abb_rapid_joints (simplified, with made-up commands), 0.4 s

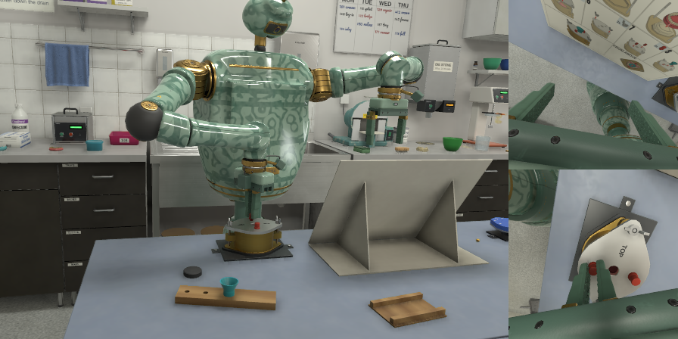R joints 70 43 -97 130 -149 101 133, 296 -150 92, 0 -1 -100, 96 26 -1, 12. L joints 114 56 -103 121 136 -107 98, 383 240 296, 0 0 -100, 0 -100 0, 110. Torso joints 425. Base. Camera 1243 -685 443, -85 48 -20, 48 87 4
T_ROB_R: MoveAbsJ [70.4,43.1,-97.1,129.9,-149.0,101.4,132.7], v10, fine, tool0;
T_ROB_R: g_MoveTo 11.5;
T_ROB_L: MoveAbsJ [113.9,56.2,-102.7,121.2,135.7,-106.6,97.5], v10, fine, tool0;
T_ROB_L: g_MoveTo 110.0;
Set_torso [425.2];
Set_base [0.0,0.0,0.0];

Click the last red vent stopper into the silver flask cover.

T_ROB_R: MoveAbsJ [68.5,42.9,-97.7,128.1,-150.3,99.4,132.5], v20, fine, tool0;
T_ROB_R: g_MoveTo 7.0;
T_ROB_L: MoveAbsJ [113.8,56.0,-102.7,120.8,135.7,-106.6,97.3], v10, fine, tool0;
